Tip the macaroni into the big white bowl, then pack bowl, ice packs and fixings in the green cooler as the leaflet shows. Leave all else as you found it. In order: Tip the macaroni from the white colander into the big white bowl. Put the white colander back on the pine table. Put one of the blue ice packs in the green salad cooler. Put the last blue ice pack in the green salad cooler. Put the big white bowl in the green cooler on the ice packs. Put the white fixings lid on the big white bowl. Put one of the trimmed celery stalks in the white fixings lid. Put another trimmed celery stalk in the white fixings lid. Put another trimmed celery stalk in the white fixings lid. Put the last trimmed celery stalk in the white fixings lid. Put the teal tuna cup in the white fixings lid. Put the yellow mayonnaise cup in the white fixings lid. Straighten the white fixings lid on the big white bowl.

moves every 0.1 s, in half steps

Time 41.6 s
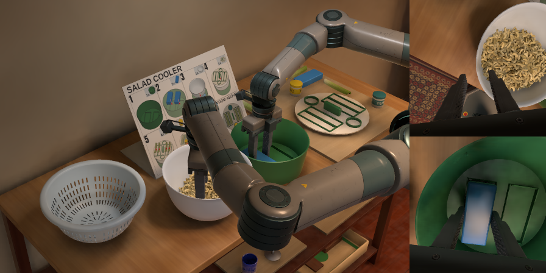C536 R552786608500600499574500567050e613699665 L507750532502598517513483598042e541687439

R504522499
R504510499
hold
hold
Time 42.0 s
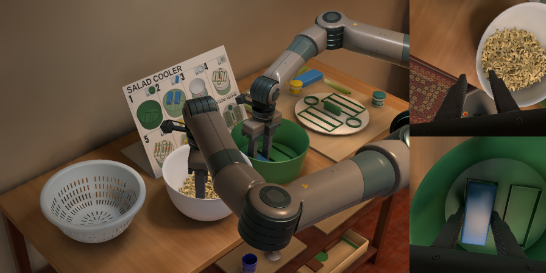C536 R552789608500600500574500567050e613700665 L507750532502598517513483598042e541687439

R504504499500500500510
R504504499500500500509
R504498499
R502476499
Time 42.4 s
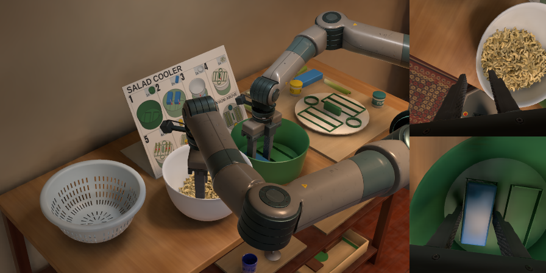C536 R552789608500600500574500567059e613700665 L507750532502599517513483598042e541687439

R502452499
R502420499
R506398504500502500506
R514382525500516500500
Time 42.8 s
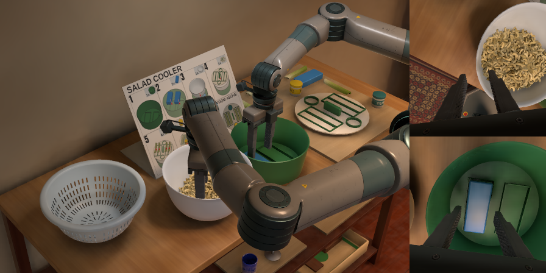C536 R552775608500600500575500566065e614693666 L507750532502598517513483598042e541687439

R528386551500530500500
R544418588500542500500
R557454617500548500500
R567484637499550498500e592498585
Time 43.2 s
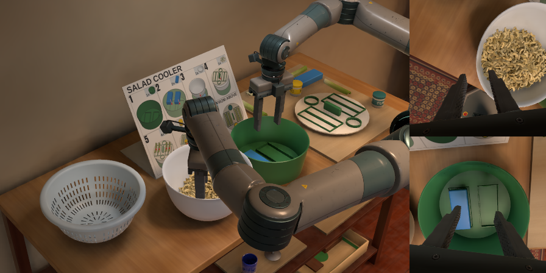C536 R559762624500600500589501546065e624684676 L507750532502598517513483598042e541687439

R569496643499550498500
R569500643501550497500
R568502641502548499500
R569504643502548499500
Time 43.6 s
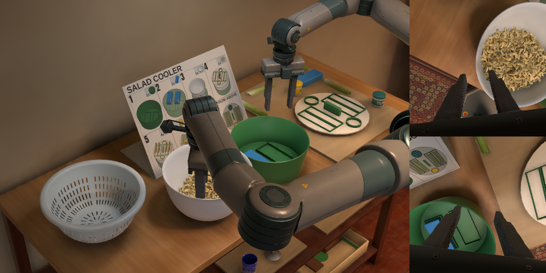C536 R571761649500600500598500518065e643683690 L507750532502598517513483598042e541687439

R569506643502548499500
R569512643502548499500e589518543
R566514642502548499500
R566516642500548500500
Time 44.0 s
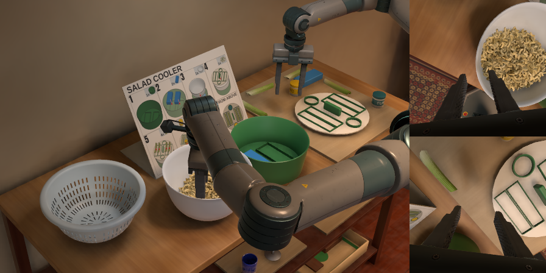C536 R582763675500600500599500488065e663684700 L507750533502598517513483598042e541687439

R566516642500548500500
R568518641502548499500
R569518643502548499500e552522514
R568518641502548499500
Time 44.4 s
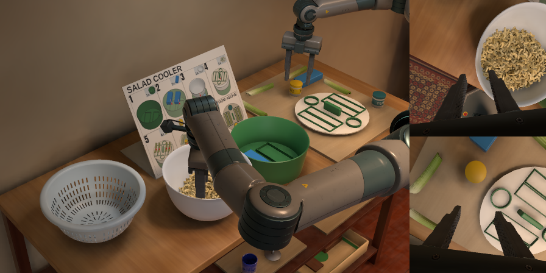C536 R593766700500600499592500460065e679688705 L507750533502598517513483598042e542687439

R568516641502548499500
R567516637502548499500
R563516632502546499500
R558514619502540499500
